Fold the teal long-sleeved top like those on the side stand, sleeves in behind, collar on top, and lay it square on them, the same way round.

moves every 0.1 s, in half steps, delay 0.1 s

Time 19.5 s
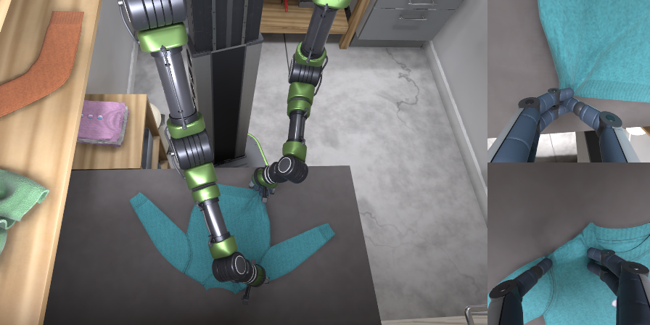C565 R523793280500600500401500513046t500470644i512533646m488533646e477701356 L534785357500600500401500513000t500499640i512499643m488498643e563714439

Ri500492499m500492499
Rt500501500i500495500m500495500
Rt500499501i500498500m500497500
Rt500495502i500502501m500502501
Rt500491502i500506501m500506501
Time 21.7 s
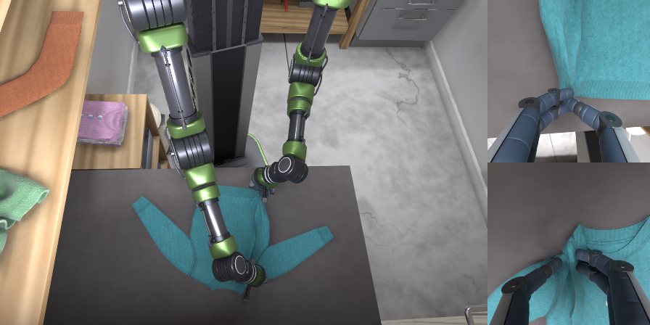C565 R523793280500600500401500513025t500479645i512521646m488520646e477701356 L534785357500600500401500513000t500499640i512499643m488498643e563714439

Rt500490501i500509501m500510501
Rt500492501i500508501m500508501
Rt500497501i500503501m500503501
Rt500506499i500496500m500496500
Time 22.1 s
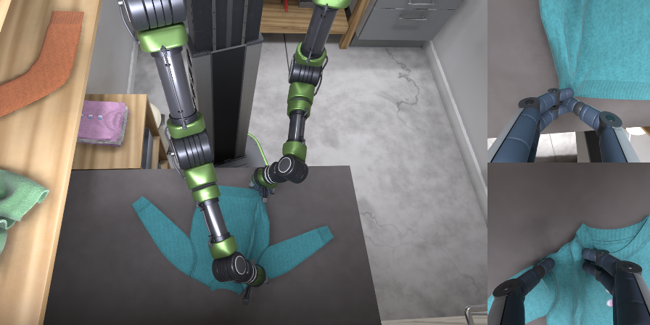C565 R523793280500600500401500513042t500470645i512528646m488528646e477701356 L534785357500600500401500513000t500499640i512499643m488498643e563714439

Rt500519495i500486497m500486497
Rt500530488i500477493m500477493
Rt500528488i500477492m500476492
Rt500516493i500484495m500484495
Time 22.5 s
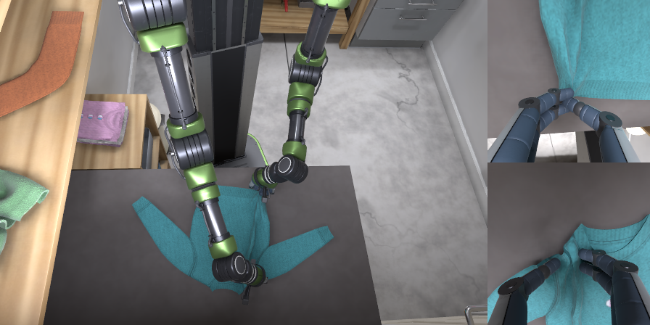C565 R523793280500600500401500513017t500484641i512518644m488518644e477701356 L534785357500600500401500513000t500499640i512499643m488498643e563714439

Rt500503502i500494500m500494500
Rt500501503i500496501m500496501
Rt500496504i500501502m500501502
Rt500488505i500508503m500508503
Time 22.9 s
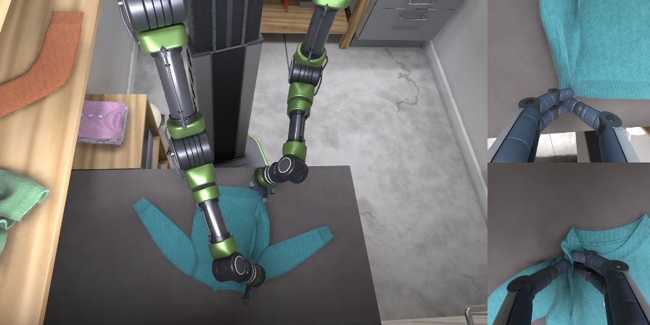C565 R523793280500600500401500513000t500493640i512510643m488510644e477701356 L534785357500600500401500513000t500499640i512499643m488498643e563714439

Rt500484505i500512503m500512503
Rt500485504i500512503m500512503
Rt500488503i500511502m500511502
Rt500491502i500509502m500509502
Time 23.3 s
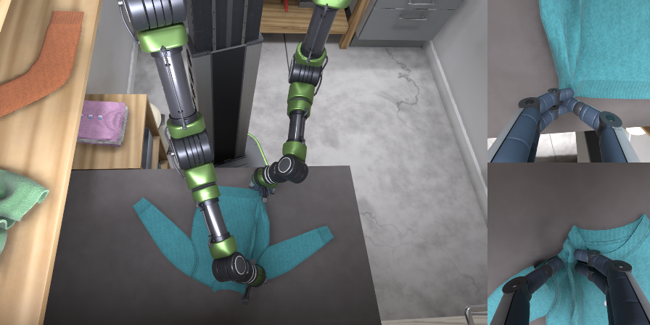C565 R523793280500600500401500513020t500481644i512518646m488517646e477701356 L534785357500600500401500513000t500499640i512499643m488498643e563714439

Rm500508501
Rt500499500i500502500m500501500
Rt500510497i500493498m500492498
Rt500521492i500484495m500483495
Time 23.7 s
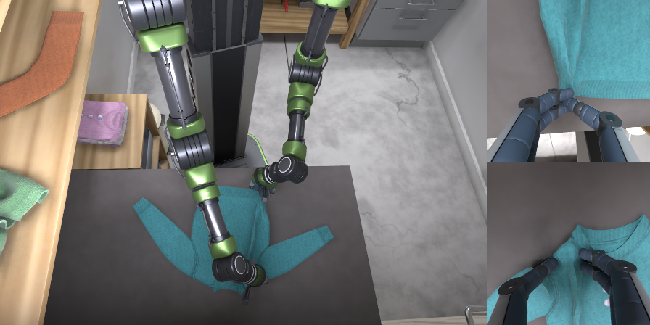C565 R523792280500600500401500513031t500475646i512523646m488523646e477701356 L534785357500600500401500513000t500499640i512499643m488498643e563714439

Rt500530486i500477491m500476491
Rt500523489i500481493m500481493
Rt500509497i500490498m500490498
Rt500507499i500493499m500493499
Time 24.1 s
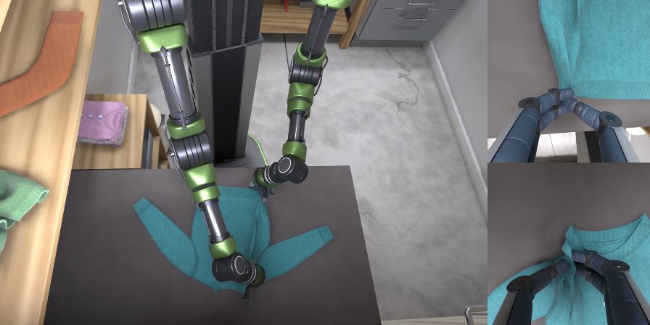C565 R523793280500600500401500513000t500493639i512510642m488510643e477701356 L534785356500600500401500513000t500499640i512499643m488498643e563714439

Rt500501501i500497500m500497500
Rt500489505i500507503m500507503
Rt500487505i500508503m500508503
Rt500487506i500508504m500509504
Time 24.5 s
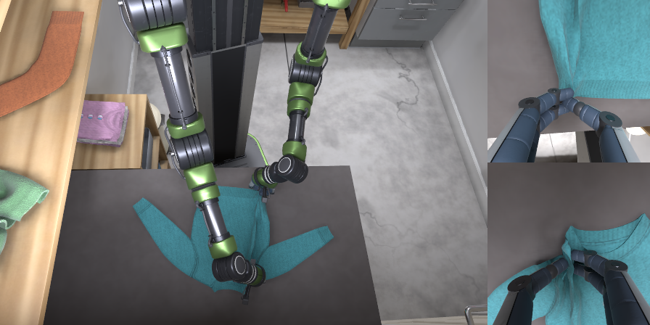C565 R523793280500600500401500513006t500488643i512511645m488511645e477701356 L534785357500600500401500513000t500499640i512499643m488498643e563714439

Rt500491504i500507503m500508503
Rt500493503i500506502m500506502
Rm500505501
hold
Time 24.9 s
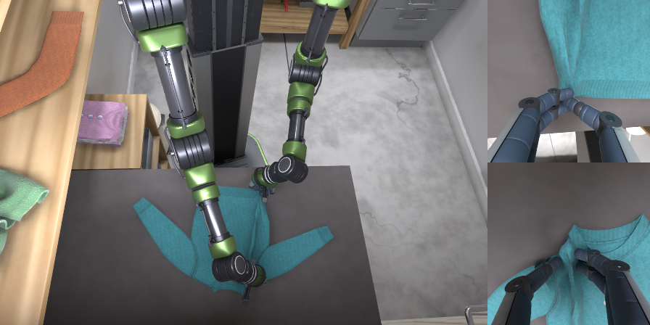C565 R523792280500600500401500513019t500481646i512517647m488517647e477701356 L534785357500600500401500513000t500499640i512499643m488498643e563714439

Rt500496501
Ri500502501m500502501
hold
Rt500501500i500498500m500498500
Rt500506498i500496499m500496499
Rt500511496i500492497m500492497
R499504504t500513494i500490496m500490496
Rt500510496
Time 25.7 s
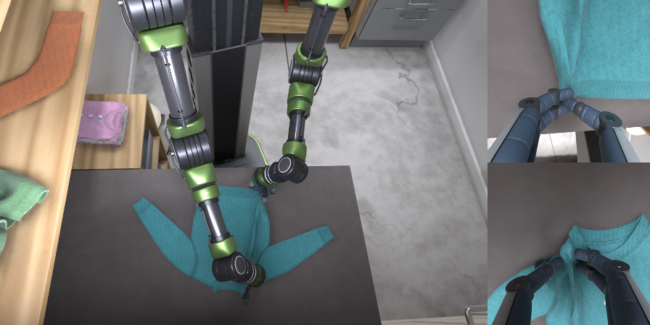C565 R523792280500600500401500513013t500486645i512516647m488516647e477701356 L534785357500600500401500513000t500499640i512499643m488498643e563714439

Ri500495499m500495499
hold
Ri500496499m500496499
Rt500504499
R500498503i500495499
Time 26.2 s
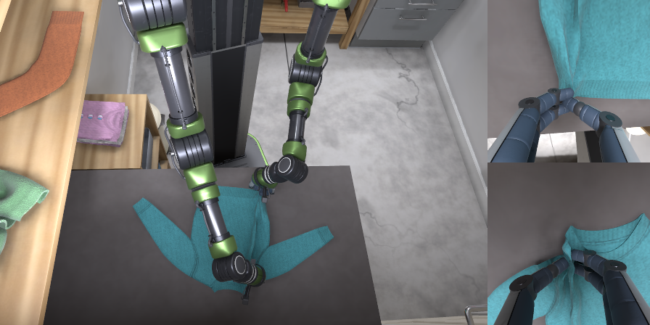C565 R523793280500600500401500513002t500492643i512510645m488511645e477701356 L534785356500600500401500513000t500499640i512499643m488498643e563714439

Rm500496499
Rm500495499
Rt500505498i500495498
Rt500506498
Ri500495498m500495498
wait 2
R499494502i500494498m500494498
R499488502
R499482502
R500478503
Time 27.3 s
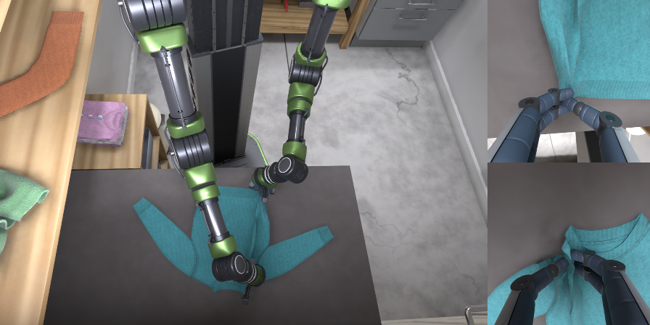C565 R523792280500600500401500513001t500492643i512510646m488510646e477702357 L534785356500600500401500513000t500499640i512499643m488498643e563714439

R500476503
R500474503
R499474502
R500472500
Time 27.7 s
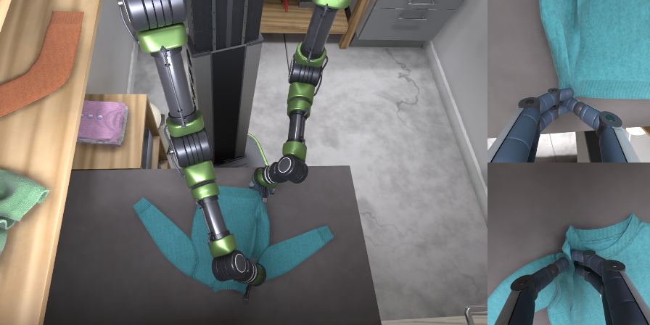C565 R523788280500600500401500513001t500492643i512510646m488510646e476703358 L534785356500600500401500513000t500499640i512499643m488498643e563714439

R500474500
R502476501
R500484503
hold
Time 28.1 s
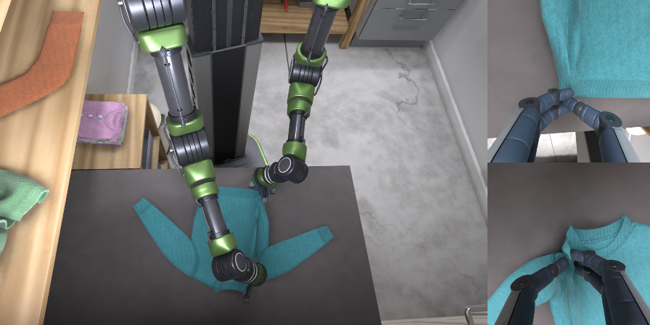C565 R523785280500600500401500513001t500492643i512510646m488510646e476704359 L534785356500600500401500513000t500499640i512499643m488498643e563714439

hold
hold
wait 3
L500512503t500483489i500515492m500516492
L502522501t500487493i500511494m500512494
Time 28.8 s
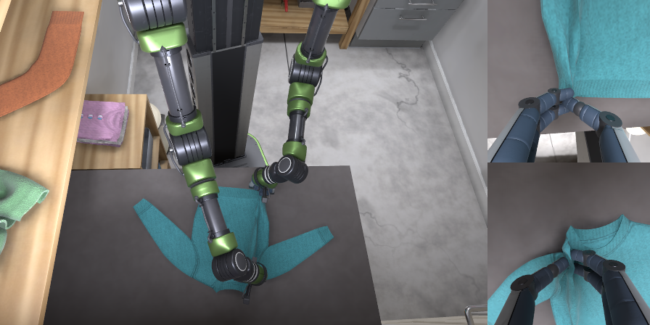C565 R523784280500600500401500513001t500492643i512510646m488510646e475704360 L534785356500600500401500513000t500499640i512499643m488498643e563714439

L502532501t500491495i500508496m500509496
L500534500t500493497i500507497m500507497
L499530502t500494498i500505498m500506498
L499522502t500495498i500505498m500505498
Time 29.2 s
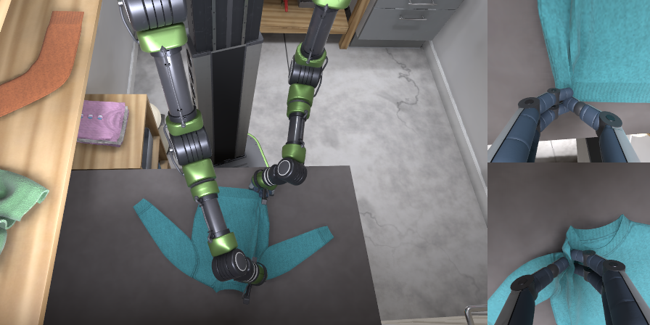C565 R523784280500600500401500513001t500492643i512510646m488510646e475704360 L534790356500600500401500513000t500500641i512498644m488497644e563714438

L499514502t500499500i500502499m500502499
L500510503t500506502i500496501m500496501
Lt500520504i500484502m500484502
Lt500526504i500477502m500479502
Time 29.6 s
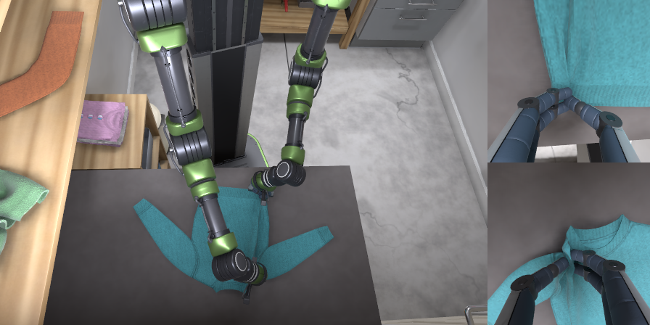C565 R523784280500600500401500513001t500492643i512510646m488510646e475704360 L534792356500600500401500513000t500503642i512496645m488495645e563714437

Lt500532502i500471501m500472501
Lt500520501i500480501m500478501
Lt500511500i500488500m500485500
Lt500505500m500494500
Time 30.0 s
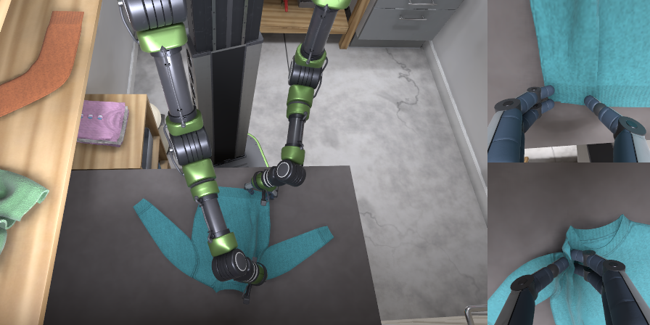C565 R523784280500600500401500513001t500492643i512510646m488510646e475704360 L534792356500600500401500513048t500533645i512469647m488469647e563714437

Lm500499500
hold
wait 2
L499492502t500501500i500499500m500499500
L499484502t500502500i500498500m500498500
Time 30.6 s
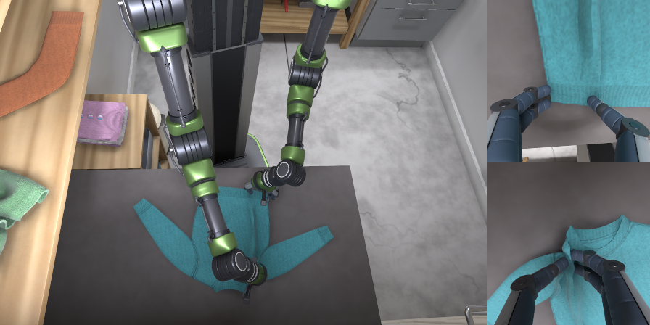C565 R523784280500600500401500513001t500492643i512510646m488510646e475704360 L534792356500600500401500513054t500536645i512466647m488466647e563714437

L491480498
L485482496t500501500
L479490494t500499500
L479498491t500499500
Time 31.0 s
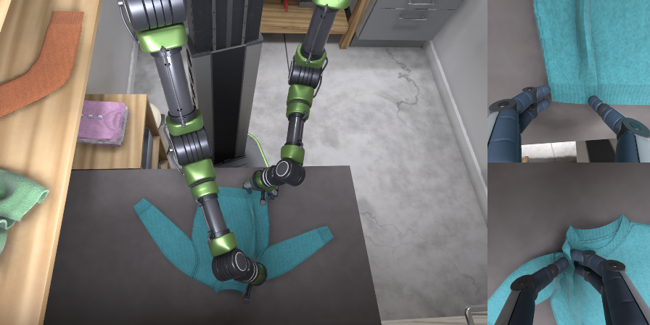C565 R523784280500600500401500513001t500492643i512510646m488510646e475704360 L533790356500600500401500513056t500538645i512464647m488464647e563714437

L483508492
L490516497
L496518499
L499518502
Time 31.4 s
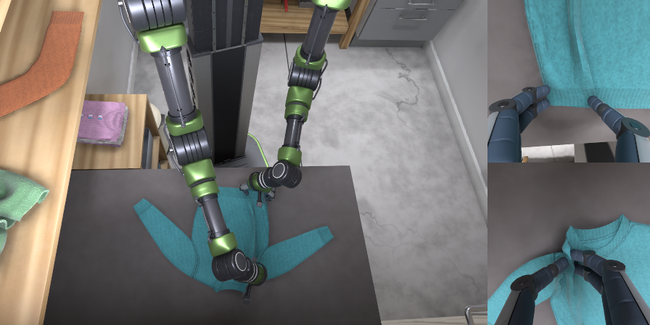C565 R523784280500600500401500513001t500492643i512510646m488510646e475704360 L531791355500600500401500513056t500537645i512464647m488464647e563714435

hold
L500508503
hold
hold
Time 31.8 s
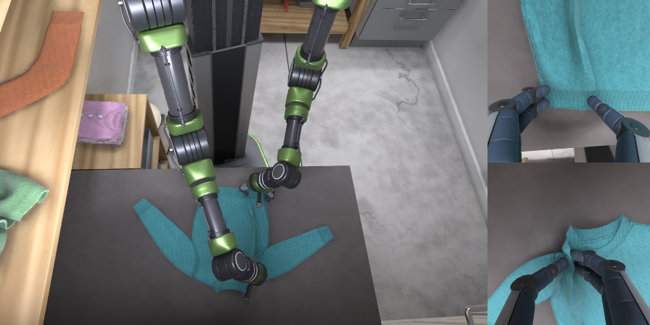C565 R523784280500600500401500513001t500492643i512510646m488510646e475704360 L530793355500600500401500514056t500537645i512464647m488464647e563714434

hold
Lt500499501i500502500m500502500
Lt500497500m500503500
Lt500493499i500506499m500506499
Lt500488498i500509499m500509499
Lt500488498i500509499m500508499
Lt500489498i500508499m500507499
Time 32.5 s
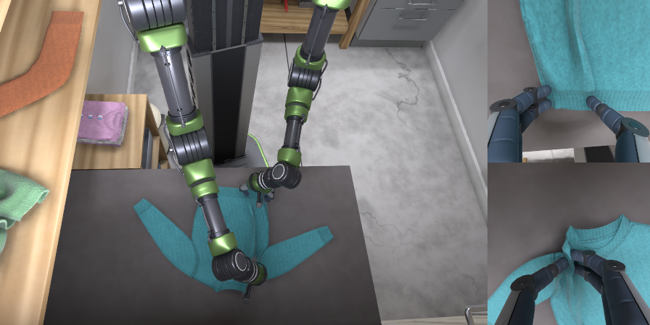C565 R523784280500600500401500513001t500492643i512510646m488510646e475704360 L530793355499600500401499513048t500533645i512468646m488468646e563714434

Lt500492499i500507499m500506499
Lt500494500
Li500504500m500504500
Lt500496500i500504500m500504500
